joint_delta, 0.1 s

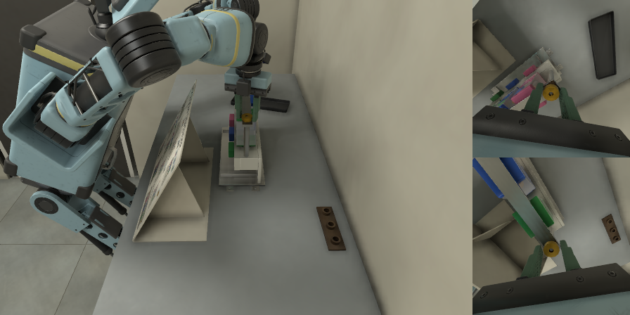R joints 160 24 -121 98 -53 77 168, 489 -122 245, 0 0 -100, 94 -34 0, 35. L joints 129 39 -79 102 102 -105 -164, 488 181 239, 0 0 -100, 76 65 0, 32. Torso joints 393. Base. Camera 459 -901 690, 0 80 -60, 100 0 0

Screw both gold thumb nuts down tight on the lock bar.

R502504499504496495501508 L500499500499500500504511 B500500500
